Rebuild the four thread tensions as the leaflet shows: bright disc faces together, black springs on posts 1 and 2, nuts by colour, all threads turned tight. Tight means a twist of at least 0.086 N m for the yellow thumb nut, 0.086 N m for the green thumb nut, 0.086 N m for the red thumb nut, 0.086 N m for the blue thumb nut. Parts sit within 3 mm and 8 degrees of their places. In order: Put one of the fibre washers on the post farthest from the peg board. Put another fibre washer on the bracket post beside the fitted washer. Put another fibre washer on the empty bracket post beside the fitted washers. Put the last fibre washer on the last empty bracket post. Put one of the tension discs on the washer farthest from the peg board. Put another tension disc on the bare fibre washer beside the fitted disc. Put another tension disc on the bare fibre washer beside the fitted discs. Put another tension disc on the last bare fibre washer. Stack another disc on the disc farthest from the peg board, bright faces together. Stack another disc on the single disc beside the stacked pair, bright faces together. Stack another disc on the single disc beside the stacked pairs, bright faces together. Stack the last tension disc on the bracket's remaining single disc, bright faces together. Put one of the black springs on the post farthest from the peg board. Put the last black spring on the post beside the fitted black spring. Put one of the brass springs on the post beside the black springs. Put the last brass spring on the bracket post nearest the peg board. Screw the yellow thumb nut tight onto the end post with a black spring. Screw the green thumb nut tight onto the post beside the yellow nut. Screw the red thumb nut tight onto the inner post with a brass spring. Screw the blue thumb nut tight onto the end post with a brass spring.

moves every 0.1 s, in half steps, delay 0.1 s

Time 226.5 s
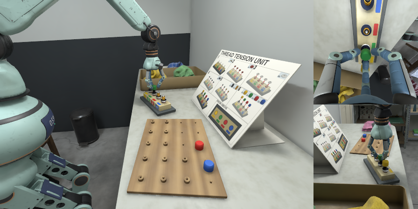C525 R493562442500600500400500493031t500476647i520511646m480511646e434444409

R500500500500478500500
hold
hold
Rt500505500i496498500m504498500
hold
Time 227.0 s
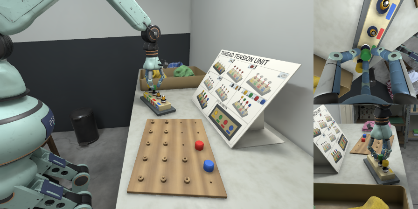C525 R493562442500600500403500474031t500477647i520511646m480511646e434444409

Rt500505500i496498500
Rt500501500i496498500m499501500
Rt500503499i497498499m503498499
R500500500500510500500t500508496i491495495m510494495
R499500502500550500500t500511495i489494494m513493494
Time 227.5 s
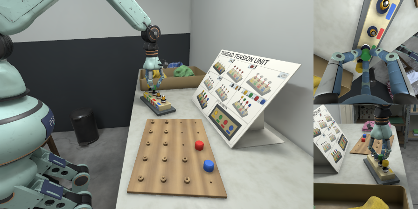C525 R493562442500600500403500474025t500480647i517510647m481511647e434444409

R499500502500592500500
R500500500500612500500i488494494m511493495
R500500500500616500500t500511495i486493493m512492494
R500500500500616500500t500512495i485492492m514491493
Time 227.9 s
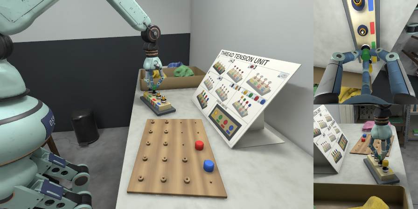C525 R493562442500600500405500532022t500482646i517509646m483510646e434444409

R500500500500616500500t500513494i484492491m515490492
R500500500500616500500
R500500500500618500500
R500500500500616500500
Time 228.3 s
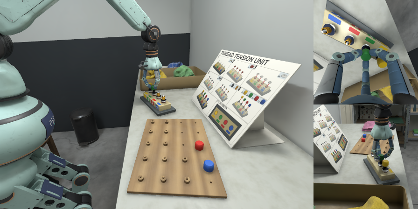C525 R493562442500600500476500597021t500482646i516509646m483510646e434444409

R500500500500616500500
R500500500500618500500
R500500500500618500500
R500500500500616500500
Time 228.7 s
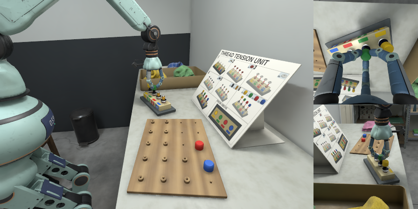C525 R493562442500600500551500586021t500482646i516509646m483510646e434444409

R501500498500616500500
R501500498500616500500
R501500498500618500500
R501500498500616500500
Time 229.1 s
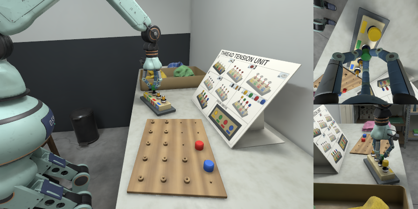C525 R493562442500600500599500514021t500482646i516509646m484510646e434444409

R501500498500618500500
R501500498500618500500
R501500498500618500500
R501500498500618500500
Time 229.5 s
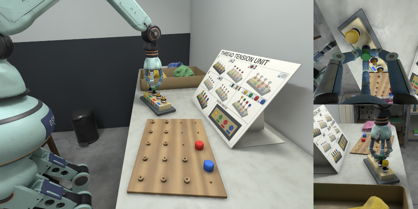C525 R493562442499600500574500432021t500482646i516509646m484510646e434444409

R498500499500616500500
R498500499500618500500
R498500499500618500500
R498500499498616499500
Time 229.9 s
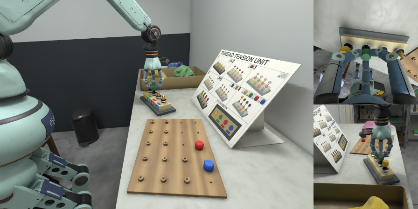C525 R493562442500600501493501400021t500482646i516509646m483509646e434444409

R498500499498610499500
R500500500500566500500
R500500500500522500500
R498500499500504500500t500511495i486494493m512492494
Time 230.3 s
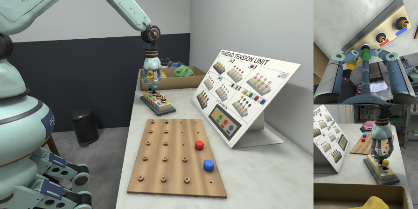C525 R493562442501600500429501430021t500482646i516509646m483509646e434444409

Rt500509496i489495495m509493495
Rt500507497i492496496m507495496
Rt500503499i497499499m503498499
R500500500t500499500i501501500m500501500
Rt500497500i503502500m498502500
R500500500500490500500m497502500
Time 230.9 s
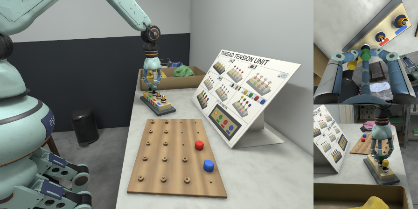C525 R493562442501600500427501431025t500480647i518510646m482510646e434444409

R500500500500450500500m498501500
R500500500500408500500t500498500
R500500500500388500500i501501500
R500500500500384500500
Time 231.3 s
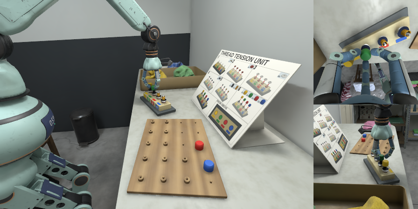C525 R493562442500600500457501410029t500478647i519511646m480511646e434444409

R500500500500382500500
R500500500500382500500
R500500500500382500500
R500500500500384500500
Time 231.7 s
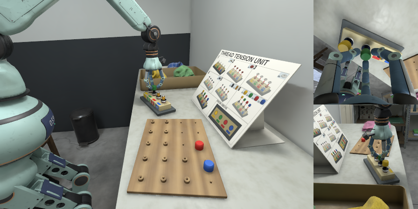C525 R493562442500600500543500410031t500476647i520512646m480511646e434444409

R500500500502384501500
R500500500502382501500
R500500500500382500500
R500498500500384500500
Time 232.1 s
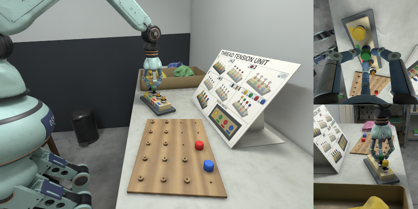C525 R493562442499600501597501477031t500476647i520512646m480511646e434444409

R500498500500382500500
R502500501500384500500
R500500500500384500500
R500500500500384500500
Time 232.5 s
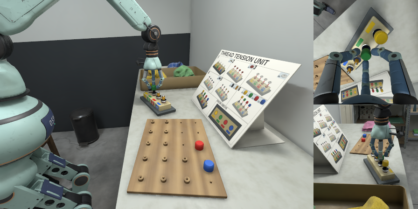C525 R493562442499600500579501561031t500476647i520512646m480511646e434444409

R500500500500384500500
R500500500500386500500
R500500500500384500500
R500500500500384500500
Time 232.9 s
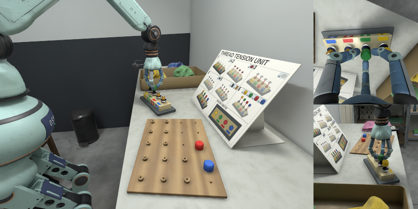C525 R493562442500600499491501600031t500476647i520512646m480511646e434444409

R500500500500382500500
R500500500500382500500
R500500500500384500500
R500500500500382500500
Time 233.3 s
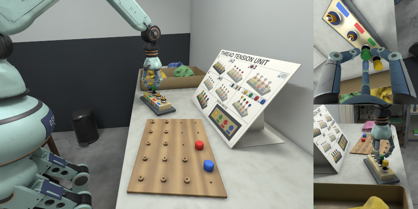C525 R493562442500600499424501565031t500476647i520512646m480511646e434444409

R500500500500382500500
R500500500500392500500
R500500500500432500500
hold
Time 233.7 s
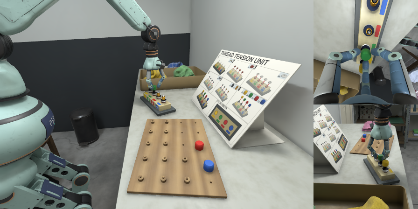C525 R493562442500600500401500483031t500476647i520512646m480511646e434444409

hold
R500500500502500501500
hold
hold
